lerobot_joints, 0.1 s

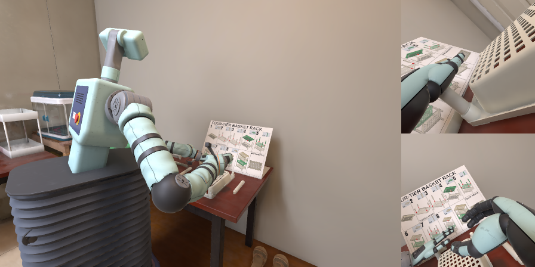R joints 0 58 -8 120 49 -11 86, 489 -253 785, 37 88 -31, 92 -39 2, 36, tips 13 15 104, 20 64 105, 5 64 106. L joints 54 9 -44 58 38 -17 3, 622 -88 622, 34 -33 -88, -62 63 -48, 25, tips 47 -87 62, 22 -120 82, 4 -129 86. Torso joints 133. Base. Camera -140 -850 1109, 63 74 -24, 77 -64 2
{"right_j1.pos": 0.3, "right_j2.pos": 57.7, "right_j3.pos": -8.2, "right_j4.pos": 120.1, "right_j5.pos": 48.6, "right_j6.pos": -10.8, "right_j7.pos": 85.5, "right_grip.pos": 45, "right_thumb_x.pos": 12.7, "right_thumb_y.pos": 14.9, "right_thumb_z.pos": 104.3, "right_index_x.pos": 20.3, "right_index_y.pos": 63.8, "right_index_z.pos": 105.4, "right_middle_x.pos": 5.0, "right_middle_y.pos": 63.5, "right_middle_z.pos": 105.6, "left_j1.pos": 53.8, "left_j2.pos": 9.3, "left_j3.pos": -43.8, "left_j4.pos": 58.3, "left_j5.pos": 37.8, "left_j6.pos": -17.3, "left_j7.pos": 2.9, "left_grip.pos": 31, "left_thumb_x.pos": 46.5, "left_thumb_y.pos": -87.2, "left_thumb_z.pos": 62.3, "left_index_x.pos": 22.3, "left_index_y.pos": -120.3, "left_index_z.pos": 81.5, "left_middle_x.pos": 3.6, "left_middle_y.pos": -128.9, "left_middle_z.pos": 85.9, "t1.pos": 132.8, "forward.pos": 0.0, "left.pos": 0.0, "turn_left.pos": 0.0}

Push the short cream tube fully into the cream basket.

{"right_j1.pos": 0.5, "right_j2.pos": 57.9, "right_j3.pos": -7.9, "right_j4.pos": 120.2, "right_j5.pos": 48.8, "right_j6.pos": -11.2, "right_j7.pos": 85.8, "right_grip.pos": 45, "right_thumb_x.pos": 12.8, "right_thumb_y.pos": 14.1, "right_thumb_z.pos": 104.3, "right_index_x.pos": 20.3, "right_index_y.pos": 63.9, "right_index_z.pos": 105.4, "right_middle_x.pos": 4.9, "right_middle_y.pos": 63.2, "right_middle_z.pos": 105.6, "left_j1.pos": 54.7, "left_j2.pos": 9.2, "left_j3.pos": -45.9, "left_j4.pos": 55.3, "left_j5.pos": 38.8, "left_j6.pos": -13.2, "left_j7.pos": 1.5, "left_grip.pos": 31, "left_thumb_x.pos": 46.5, "left_thumb_y.pos": -87.2, "left_thumb_z.pos": 62.2, "left_index_x.pos": 22.3, "left_index_y.pos": -120.4, "left_index_z.pos": 81.4, "left_middle_x.pos": 3.7, "left_middle_y.pos": -128.9, "left_middle_z.pos": 86.0, "t1.pos": 131.7, "forward.pos": 0.1, "left.pos": 0.1, "turn_left.pos": 0.0}
